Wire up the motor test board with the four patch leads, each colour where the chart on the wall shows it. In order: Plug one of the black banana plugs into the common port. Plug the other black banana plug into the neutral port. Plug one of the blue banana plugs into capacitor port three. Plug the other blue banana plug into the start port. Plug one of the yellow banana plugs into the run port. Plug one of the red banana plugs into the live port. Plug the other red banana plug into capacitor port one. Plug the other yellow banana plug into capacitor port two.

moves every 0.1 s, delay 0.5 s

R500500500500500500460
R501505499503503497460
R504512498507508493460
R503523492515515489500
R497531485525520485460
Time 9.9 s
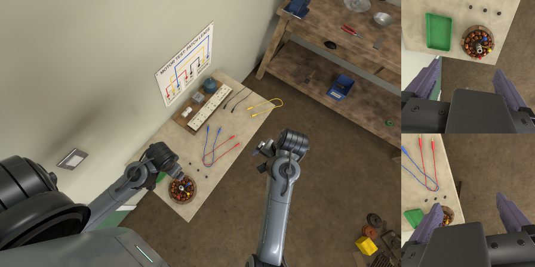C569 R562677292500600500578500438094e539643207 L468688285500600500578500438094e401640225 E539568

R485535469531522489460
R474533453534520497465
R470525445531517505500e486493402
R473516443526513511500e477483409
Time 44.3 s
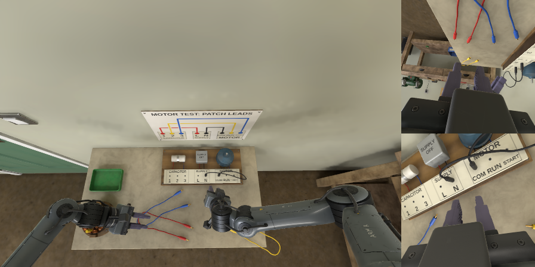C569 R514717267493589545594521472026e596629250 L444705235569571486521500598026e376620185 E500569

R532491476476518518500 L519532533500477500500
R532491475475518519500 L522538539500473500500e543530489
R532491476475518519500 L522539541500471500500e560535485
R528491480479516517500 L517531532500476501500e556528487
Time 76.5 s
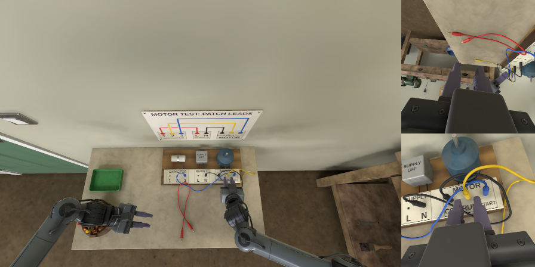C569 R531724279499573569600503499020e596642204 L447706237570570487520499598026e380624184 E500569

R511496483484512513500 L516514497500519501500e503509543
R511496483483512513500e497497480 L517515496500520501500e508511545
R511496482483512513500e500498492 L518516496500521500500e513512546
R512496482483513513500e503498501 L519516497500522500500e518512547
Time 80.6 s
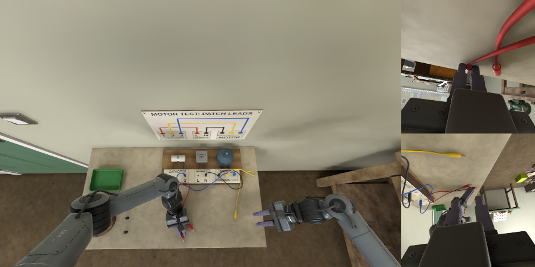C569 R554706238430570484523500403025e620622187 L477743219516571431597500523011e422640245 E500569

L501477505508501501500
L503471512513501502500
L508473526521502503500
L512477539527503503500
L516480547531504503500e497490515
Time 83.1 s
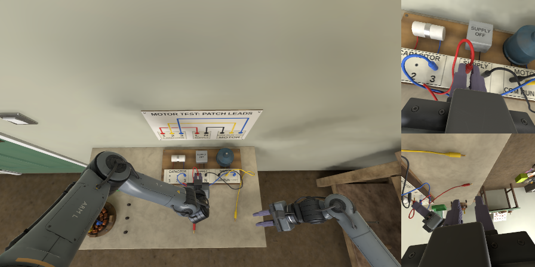C569 R554706238430570484523500403025e620622187 L495725285499571571600501501011e436622270 E500569

hold
hold
hold
hold
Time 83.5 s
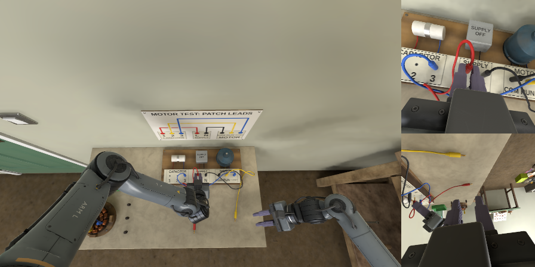C569 R554706238430570484523500403025e620622187 L495725285499571571600501501011e436622270 E500569

hold
L500502501
L500503501
L500503501
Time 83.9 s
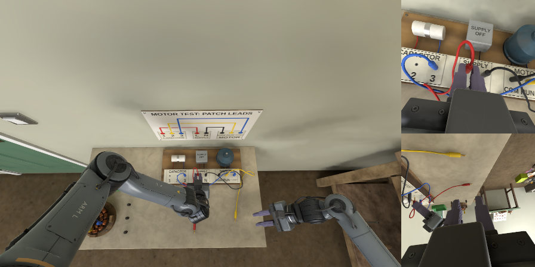C569 R554706238430570484523500403025e620622187 L495725284499571571600501501011e436622270 E500569

L500504500
L500504500
L500504500e499503497
L500503500e498503497
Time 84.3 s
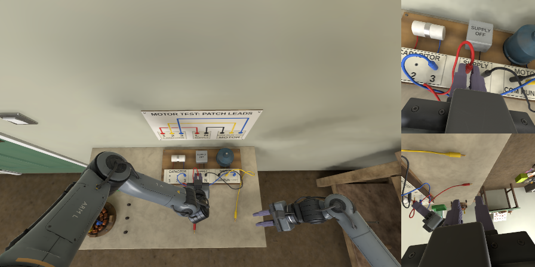C569 R554706238430570484523500403025e620622187 L495725285499571571600501501011e437622270 E500569

hold
hold
L500503500
L500506500
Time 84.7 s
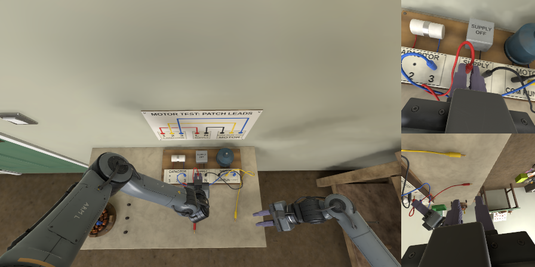C569 R554706238430570484523500403025e620622187 L495727285499571571600500501011e438622269 E500569

L500507500
L500507500
L500508500
L500509499
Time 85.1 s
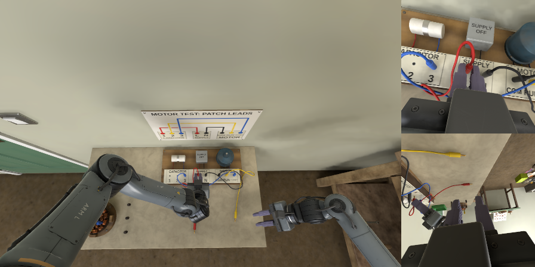C569 R554706238430570484523500403025e620622187 L495727285499571571600501501011e437623268 E500569

L500507499
hold
hold
hold
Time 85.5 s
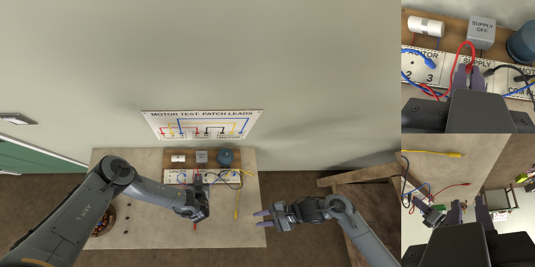C569 R554706238430570484523500403025e620622187 L495729285499570571600501501011e438624268 E500569

L500503499498500500510
L500502499
hold
hold
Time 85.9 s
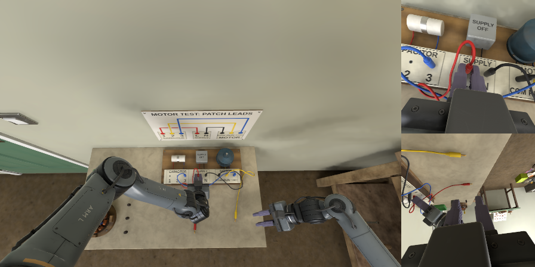C569 R554706238430570484523500403025e620622187 L495730285499570572600501501011e439625267 E500569

L500500500
hold
hold
hold
